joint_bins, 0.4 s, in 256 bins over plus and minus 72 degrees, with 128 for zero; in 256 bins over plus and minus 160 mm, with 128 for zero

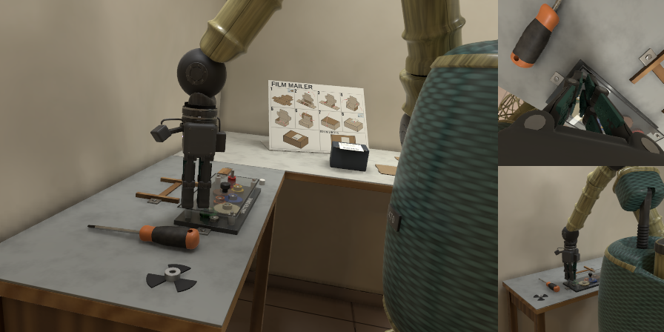R joints 162 -15 12 127 19 -34 162, 549 -66 51, 0 0 -100, 30 -95 -1, 8. Torso joints 449. Base. Camera 404 589 293, 7 -97 -25, -99 -9 9

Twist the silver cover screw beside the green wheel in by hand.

127 131 130 128 121 129 116 34 128 128 128 128
